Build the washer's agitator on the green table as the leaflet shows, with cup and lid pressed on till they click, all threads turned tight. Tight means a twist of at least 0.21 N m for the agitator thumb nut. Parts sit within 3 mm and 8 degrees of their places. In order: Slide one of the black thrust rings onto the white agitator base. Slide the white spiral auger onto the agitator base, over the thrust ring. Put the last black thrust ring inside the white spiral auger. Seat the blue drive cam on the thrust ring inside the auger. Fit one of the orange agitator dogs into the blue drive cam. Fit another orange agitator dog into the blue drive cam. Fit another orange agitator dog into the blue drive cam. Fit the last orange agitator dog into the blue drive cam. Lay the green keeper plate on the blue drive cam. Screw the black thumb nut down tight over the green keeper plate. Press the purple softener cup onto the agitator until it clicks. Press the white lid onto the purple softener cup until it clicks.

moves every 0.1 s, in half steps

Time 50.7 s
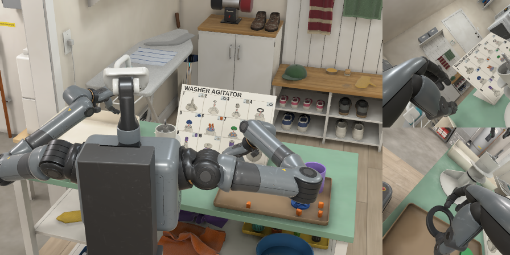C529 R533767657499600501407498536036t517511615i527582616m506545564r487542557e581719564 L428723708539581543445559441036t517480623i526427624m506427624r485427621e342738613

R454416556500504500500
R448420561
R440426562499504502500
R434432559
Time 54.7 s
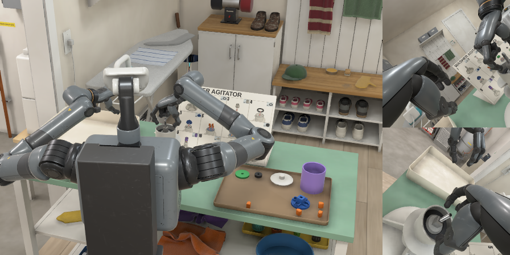C529 R472736697500600501410500544037t516509616i527583617m506544567r487541560e554720628 L428723708540581543445559441036t517480623i526427624m506427624r485427621e342738613

R501464498m500500506r500499506
R500472500t501499500i500501500m500500506r500499505
R500486500
Rr500500502
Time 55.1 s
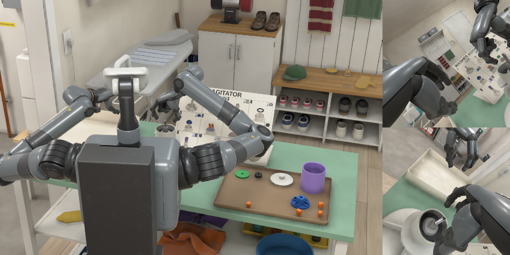C529 R472732696500600501410500544039t517509616i527584617m506544574r487540566e553718629 L428723708540581543445559441036t517480623i526427624m506427624r485427621e342738613

Rm500500501
hold
Ri500501501m500500501
Rt500495504i500506505m500501512
Rt500488507i501514507m500512533
Rt500483506i501517505m500542546
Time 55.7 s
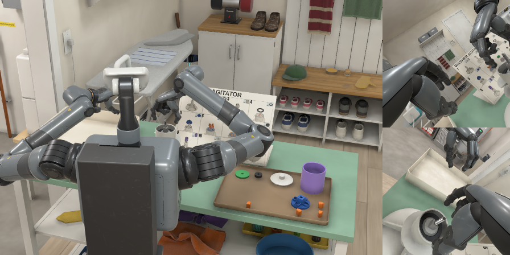C529 R472732696500600501410500544056t517500622i528596624m506549599r487540566e553718629 L428723708540581543445559441036t517480623i526427624m506427624r485427621e342738613

Rt500485502i501513501m500555536
R500500500i501507499m500549515
Rt500496499m500527501
Rm500511499
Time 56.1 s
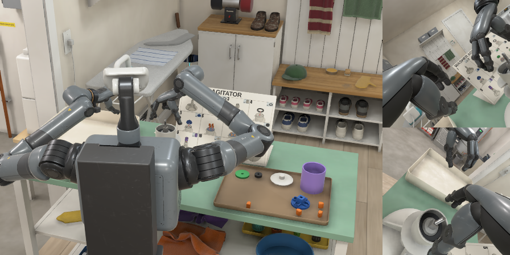C529 R472732696500600501410500544096t517488622i529606623m506605625r487540566e553718629 L428723708540581543445559441036t517480623i526427624m506427624r485427621e342738613

hold
R500486500t500505501i499495501m500493500
R500464500t500510502i499489502m500488500e498476506
R514452493500502500500t500511501i499488501m500488500
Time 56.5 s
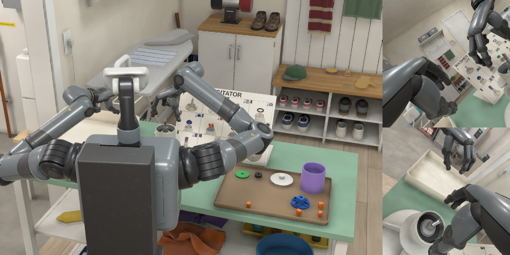C529 R472727696500600501410500544086t517495624i528598625m506597625r487540566e553715629 L428723708540581543445559441036t517480623i526427624m506427624r485427621e342738613

R543456480500504500500t500513500i499488500m500488500
R573476468498504499500t500511500i499490500m500488500
R601500457498506499500t500512500i499490500m500488500
R612518452500508500500t500514500i499489500m500488500
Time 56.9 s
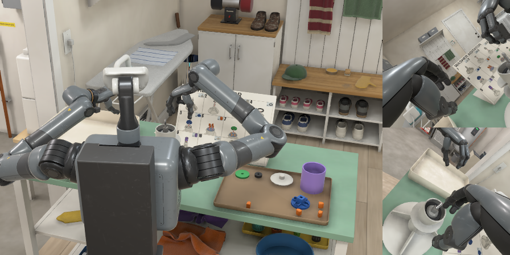C529 R489724689500600501412500548057t517509624i527584625m506583625r487540566e563713621 L428723708540581543445559441036t517480623i526427624m506427624r485427621e342737613

R615524450500508500500i499490500m500495500
R615526450498506499500t500503500i500496500m500495500
R615526450498506499500t500502500i500496500m500497500
R616528453498508499500m500498500e545474388
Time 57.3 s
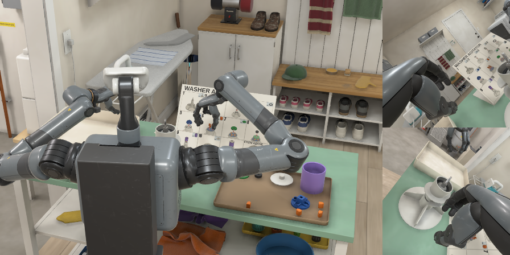C529 R514729678500600501415499553043t517516624i526576625m506576625r487540566e576713598 L428723708540581543445559441036t517480623i526427624m506427624r485427621e342737613

R615530457498508499500t501513498i499492498m500494498r500500498
R616532461500506500500t499500500i500499500m500499500r500500501
R619534466500506500500t500499500r500500501
R617534465499506498500
